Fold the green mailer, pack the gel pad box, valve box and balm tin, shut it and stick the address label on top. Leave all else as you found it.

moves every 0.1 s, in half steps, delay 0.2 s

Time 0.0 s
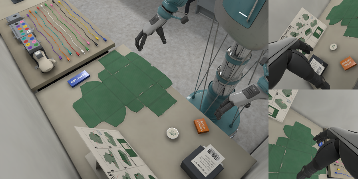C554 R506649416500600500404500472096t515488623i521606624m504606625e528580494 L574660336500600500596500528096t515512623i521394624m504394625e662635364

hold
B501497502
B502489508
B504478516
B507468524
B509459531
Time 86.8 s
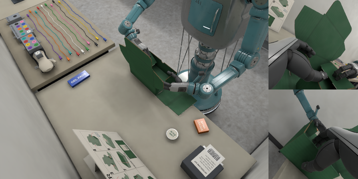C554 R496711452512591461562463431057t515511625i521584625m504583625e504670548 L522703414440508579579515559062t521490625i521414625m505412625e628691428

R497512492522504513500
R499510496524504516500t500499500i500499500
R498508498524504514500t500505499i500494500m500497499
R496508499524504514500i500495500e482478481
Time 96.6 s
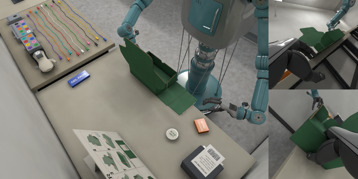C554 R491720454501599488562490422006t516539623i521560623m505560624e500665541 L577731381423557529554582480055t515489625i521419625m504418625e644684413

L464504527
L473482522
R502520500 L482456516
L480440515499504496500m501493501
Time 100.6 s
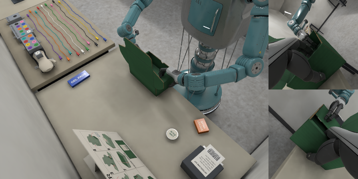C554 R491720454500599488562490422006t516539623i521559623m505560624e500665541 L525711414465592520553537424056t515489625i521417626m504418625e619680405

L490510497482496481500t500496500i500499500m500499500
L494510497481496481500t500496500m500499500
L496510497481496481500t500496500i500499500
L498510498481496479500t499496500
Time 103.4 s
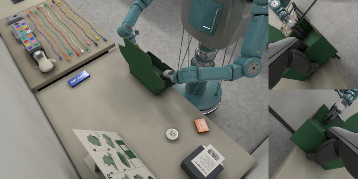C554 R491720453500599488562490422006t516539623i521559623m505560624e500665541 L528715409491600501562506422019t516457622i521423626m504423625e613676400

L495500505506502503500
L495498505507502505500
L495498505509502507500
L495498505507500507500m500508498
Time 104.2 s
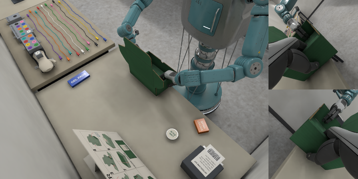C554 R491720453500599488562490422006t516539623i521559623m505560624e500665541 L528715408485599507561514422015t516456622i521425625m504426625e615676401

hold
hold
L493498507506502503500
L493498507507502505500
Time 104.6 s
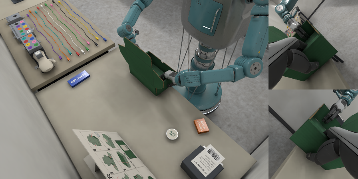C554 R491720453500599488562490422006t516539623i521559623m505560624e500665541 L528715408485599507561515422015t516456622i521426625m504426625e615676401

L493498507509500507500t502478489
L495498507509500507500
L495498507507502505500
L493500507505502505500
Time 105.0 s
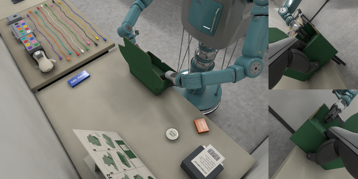C554 R491720453500599488562490422006t516539623i521559623m505560624e500665541 L528715408482598511560520423014t516456622i521426625m504426625e615677401

L493500507t503480490
hold
hold
L493500509t502483492i500506499m500505498
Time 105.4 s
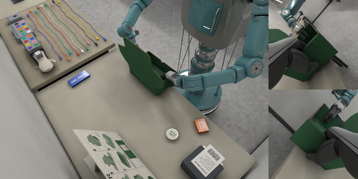C554 R491720453500599488562490422006t516539623i521559623m505560624e500665541 L528715408480597514559523423014t516455622i521426625m504426625e616677401

L490502511498500498500t501493497i500502499m500502499
L488502512493500495500t500501500i500499500m500499500
L488502514487500492500i500498500m500498500
L488504514481498489500t500499499i500497500m500497500
L488504514480498487500t500497498i500497500m500497500
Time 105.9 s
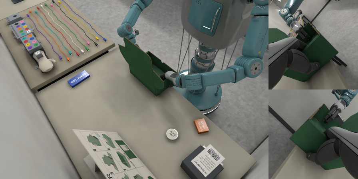C554 R491720454500599488562490422006t516539623i521559623m505560624e500665541 L527715409482598511560520422017t516459623i521427625m504427624e615677401

L488506514480498487500t500497498i500497500m500497500
L488508514478498487500t500495498i500499500m500499500
L488510514478498487500t501492497i500502500m500502500
L488510514480498487500t501490497i500503500m500504500
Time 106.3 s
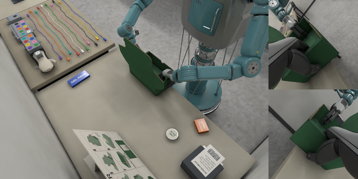C554 R491720454500599488562490422006t516539623i521559623m505560624e500665541 L526716410491600497562503422027t515465624i521423625m504423624e612676401

L488508514482498487500t501488496i500504500m500504500
L488508514485498490500t501485496i500504500m500504500
L490506513493500495500t501483495i500504500m500504500
Lt502481494
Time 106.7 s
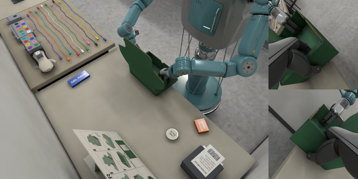C554 R491720454500599488562490422006t516539623i521559623m505560624e500665541 L526717411500598481563485424028t515469624i521426625m504426624e608675401

Lt502479493
Lt502477493
L493504509t501494499i500501501m500501501
L495502507504502501500t500500499i500503501m500503501
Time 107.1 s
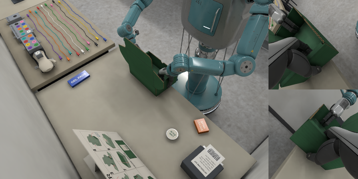C554 R491720454500599488562490422006t516539623i521559623m505560624e500665541 L525717411503597477563481425024t515469624i521430625m504430624e606674401

L497502504506502501500t500501500i500504500m500504501
L501502496508500501500t500499500i500506500m500505500
L503500492510500501500t500498500i500502500m500501500
L503498492510500503500t501487496i500507498m500503498
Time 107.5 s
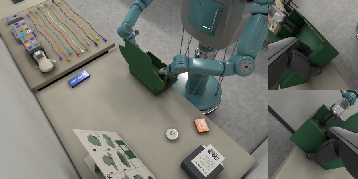C554 R491720454500599488562490422006t516539623i521559623m505560624e500665541 L525717412502598480562483424026t515473625i521432626m504433626e606674401

L503498490510500503500t503476492i500514495m500506497
L505498491509502505500t504470488i499519493m500509496
L503498492511502506500t503474489
L503498496513502508500i499518493m500509497
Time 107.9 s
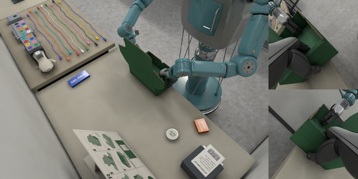C554 R491720453500599488562490422006t516539623i521559623m505560624e500665541 L526717410500599487563490423015t515466623i521436625m504435624e608675401

L500498500513500508500t502480491i500514495m500505499
L498500500511500508500
L498500500511502508500t502480491i499515494m500506498
L498500500511502510500t502478491i499516494m500507498
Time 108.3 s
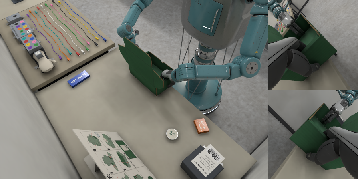C554 R491720453500599488562490422006t516539623i521559623m505560624e500665541 L527716409495600496563500422004t515460622i521442624m504441623e611675400

L498498500511502510500
L498498500511500508500
L498500500509500505500
Lm501508496
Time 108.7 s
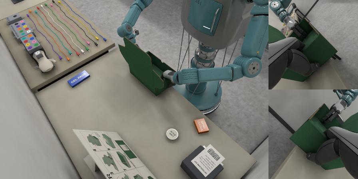C554 R491720453500599488562490422006t516539623i521559623m505560624e500665541 L527716409488599503561510422003t515460622i521442625m504441624e613676401

L498500502
hold
hold
L498502500505502505500t501482492i499515493
L501504496511502508500t501485494i499513494m500507496
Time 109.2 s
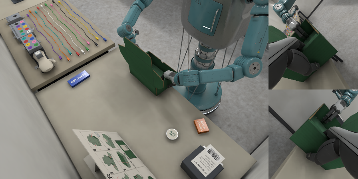C554 R491720453500599488562490422006t516539623i521559623m505560624e500665541 L527716409486599506561513422003t515460622i521441625m505441624e614676401

L501508496513502510500t501488495i499512495
L500512498511500510500t500490497i499511496m500506497
L500514498511500508500t500491497i499510496
L500516498511502508500t500492497m500505497
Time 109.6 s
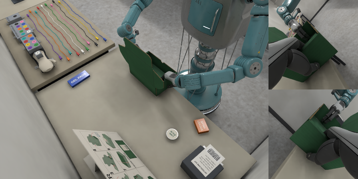C554 R491720453500599488562490422006t516539623i521559623m505560624e500665541 L527717409483598511560519422004t515459622i521441625m505440624e615677401

L500520498511502508500t500492497i500509497
L500524498511500508500t500492498i500507498
L501528496509500505500i500506498
L503530496t502488496m500501501
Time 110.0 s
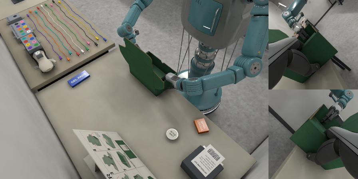C554 R491720453500599488562490422006t516539623i521559623m505560624e500665540 L527718409476595519557530424005t515462623i520442624m505441623e616678403

L503532496502502500500i500506498m500500501
L503534496
L505536497
Rt501510496m500498499 L505536497
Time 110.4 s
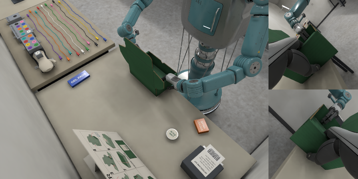C554 R491720454500599487562490422006t515539623i521559623m505560624e500665540 L527719409473594521557533425006t515464623i521442624m505442623e616679403

hold
hold
hold
R502512502 L502530498497502493500
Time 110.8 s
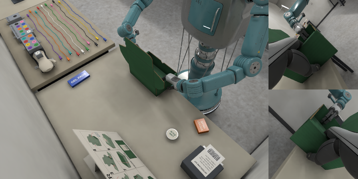C554 R491720454500599487561490422006t515539623i521559623m505560624e500665540 L527719409474594520557532425006t515463623i521442624m505442624e616679403

R502506502 L500526500490500488500
R502504500 L498518502488500488500
L497510504486500488500
L497504506484500486500
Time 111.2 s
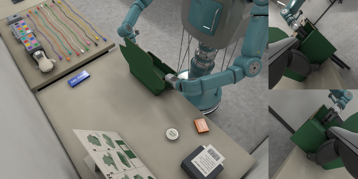C554 R491720454500599488562490422006t515539622i521559623m504560624e500665541 L527720409478596515559526424005t515461622i521442624m505441624e615678403

L495502505484500486500t501491497
L497502504489500490500
L498502502
hold
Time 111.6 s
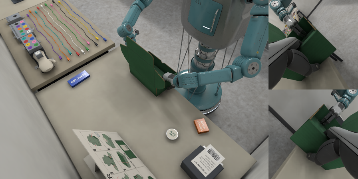C554 R491720454500599488562491422006t515539622i521559623m504560624e500665541 L527720409488599504561511422005t516461622i521442624m505441624e613677401

hold
hold
B507497504
B518492512
Ri500495499 B531487521
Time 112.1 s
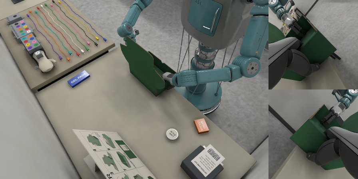C554 R491720454500599488562491422006t515539622i521559623m504560624e500665541 L526720409489599502561508422005t516462623i521442624m505441624e613676401

Rt501510497 B542483527
Lt501489497 B550480532
B555479536
B556478537
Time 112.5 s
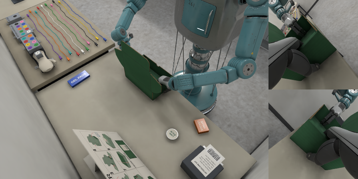C554 R483720447501599488565491425005t516539622i521559623m504560624e485665532 L521720403489599502565508424005t516462623i521442624m505441624e606676399

B554479535
B550481532
B542483528
B532487522
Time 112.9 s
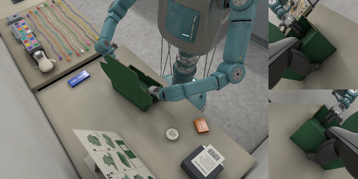C554 R463720424502599489574491433005t516539623i521559624m504560624e457665511 L506720386489599500574509433005t516461623i521442624m505441624e592676393

B520492514
B508497505
hold
hold
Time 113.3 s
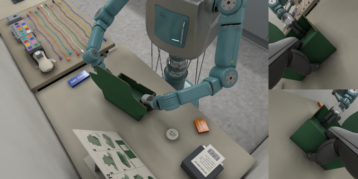C554 R453720410503599489578491439005t516539623i521559623m505560624e441665497 L498720375489599500578508438005t516461623i521442624m505441624e584676388

R502504500t501505498i500497499m500499500 L500514502 B501500501
Rt500499500i500499500m500499500 L500522502
R500502498i500501500m500501500 L500522500
R500500498t500499500i500502500m500502500
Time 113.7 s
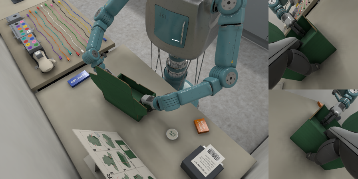C554 R453720410503599489578491439006t516539623i521559624m504560624e441665497 L498720375489599500578509438005t515461623i521442624m505441624e584676388

Rt500499500i500503500m500503500 L500522498
R498494498t500498500i500503500m500504500
R498472498t500488500i500510501m500509500
R498446498t499481500i500515501m500514501
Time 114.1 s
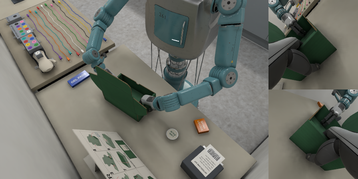C554 R454720410503599489579491439010t516536623i521561624m504561624e441665497 L498720375488599500578510438005t516462623i521442624m505441624e584677388

R498422500t499485501i500512501m500511501
R496408499500502498500i500506501
R489404505499506490500
R478408513499510480500
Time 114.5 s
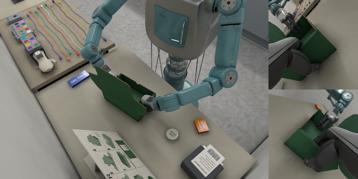C554 R454709410502599489579491439039t515520624i521574625m504574625e438662498 L498720375488599500578510438005t516462623i521442624m505441624e584677388

R466414523497514467500
R457416530494520459500
R450418535493524452500
R449422533493526450500e489490549
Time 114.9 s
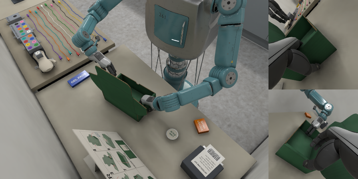C554 R450689413515598487572480434043t515518624i521576625m504576625e434657502 L498720375488599500578510438005t516462623i521442624m505441624e584677388

R452428511493526449500
R456432484493526449500
R461440446493526450500
R465446418493526450500
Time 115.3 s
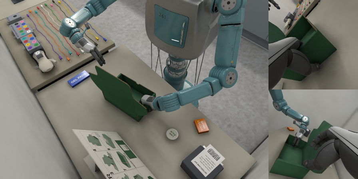C554 R441671419544586476547455424043t515518624i521576626m504576625e431655511 L498720375488599500578510438005t516462623i521442624m505441624e584677388

R469448405493526450500
R471454409492524454500
R482472441494516471500
R494492475
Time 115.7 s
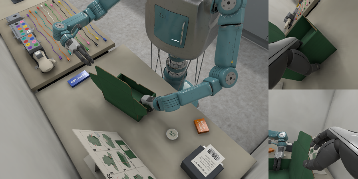C554 R435658404567564462513439421043t515518624i521576626m504576625e434656499 L498720375488599500578510438005t516462623i521442624m505441624e584677388

hold
hold
hold
hold
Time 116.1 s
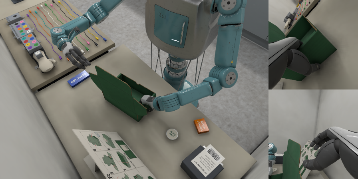C554 R433653396572554455499437423043t515518624i521576626m504576625e435655493 L498720375488599500578510438005t516462623i521442624m505441624e584677388

R496504499
R494504499
hold
hold
hold
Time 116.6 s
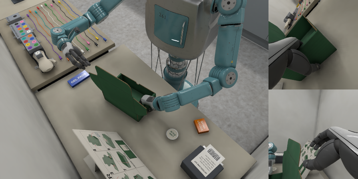C554 R433654396571554455499437423043t515518624i521576626m504576625e435656493 L498720375488599500578510438005t516462623i521442624m505441624e584677388

R510512489
R523520483
R529524480
R527522482e508510499
R527524482e508510499
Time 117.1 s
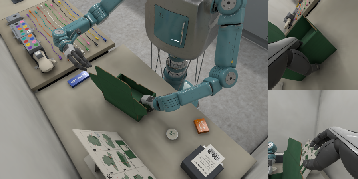C554 R435655395571554455499437423043t515518624i521576626m504576625e436657493 L498720375488599500578510438005t516462623i521442624m505441624e584677388

R527524480
R527524480
R525524479
R525524481500502500500
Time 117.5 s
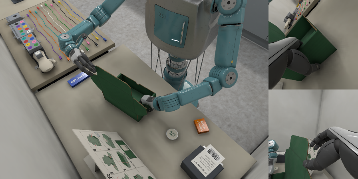C554 R442660391571554455499437423043t515518624i521576626m504576625e438660492 L498720375488599500578510438005t516462623i521443624m505441624e584677388

R525522481498502502500
R517510492484500514500
R510500501468500526500
R507496507461500531500
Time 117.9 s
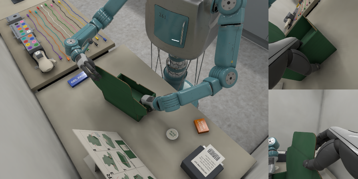C554 R447664388571554455499436423043t515518624i521576626m504576625e441663490 L498720375488599500578510438005t516462623i521442624m505441624e584677388

R507498509461500533500
R506500511459500532500
R508500511459500532500e517522510
R508502511459500532500
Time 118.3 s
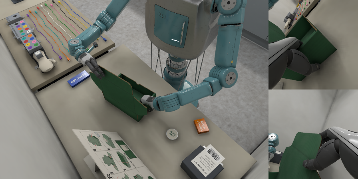C554 R450664388559554440515420442044t515517624i521576626m504576625e445668492 L498720375488599500578510438005t516462623i521442624m505441624e584677388

R508504511456500536500
R509506509452500538500t495501500
R509508509452500540500t493502500
R509510509452500540500t492502500
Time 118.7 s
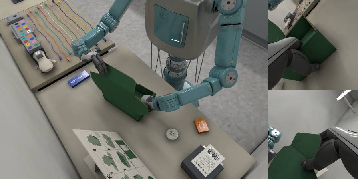C554 R451664391547546425535412468045t520516625i521576625m504576625e449673494 L498720375488599500578510438005t516462623i521442624m505441624e584677388

R509512509450498539500t491503499
R507516509450498541500t490502499e516508490
R507516509447500543500t490502499e512504490
R507518507445500545500t490501499e510502485
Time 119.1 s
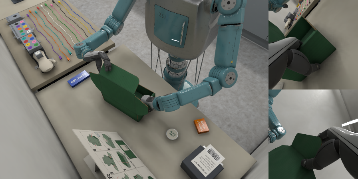C554 R453664393536529411559419498044t520517625i521576625m504576625e455677493 L498720375488599500578510438005t516462623i521442624m505441624e584677388

R507520505447500543500t490499499e509498481
R504514501466500527500e502498486
R498504498491498509500t494496500i502501500e499498494
R495494493525498481500t496495500
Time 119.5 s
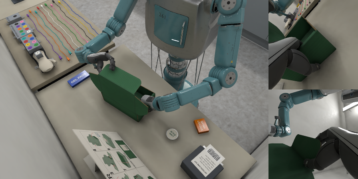C554 R455667395531503405580445524040t513521624i520576626m504576625e457678491 L498720375488599500578510438005t516462623i521442624m505441624e584677388

R492484489552500461500
R488482486561500452500t498494500
R486486484562500450500t499494501e478488515
R485488480566500447500t501495501e470480514
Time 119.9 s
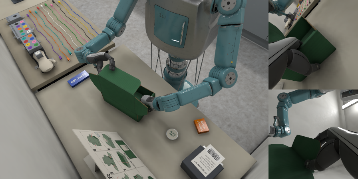C554 R454666394532513406574435517041t511520623i522577625m504576625e457678492 L498720375488599500578510438005t516462623i521442624m505441624e584677388

R483492479566500447500t502496501
R488494486544500464500t503499500i499498499
Rt503502500
Rt503503500i499499500
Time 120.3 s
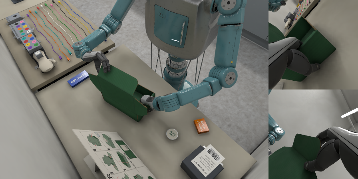C554 R452664391543541419544413479047t511515624i522578626m504576625e451674494 L498720375488599500578510438005t516462623i521442624m505441624e584677388

hold
R495500503t501498500i500504501m500504501 Lt501492497i500505499
R482486528t501491500i500510500m500510500 Lt500497499i500502500m500501500
R466472554502502500500t500486500i500514500m500515500 L504520501t500501500i500499500m500499500
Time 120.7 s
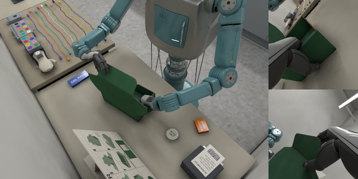C554 R451664391545544422539412473045t515516624i521576625m504576625e450673494 L498720375488599500578510438005t516462623i521442624m505441624e584677388

R456474568508510501500t500487500i500513500m500513500 L504518501t500501500i500498500m500498500
R451488572518520505500 Lt500502500i500497500m500497500
R449508573529532508500e471480617 L504514499t500503500i500496501m500497500
R447522573537542511500e469462629 L502510498t500509501i500492502m500494501
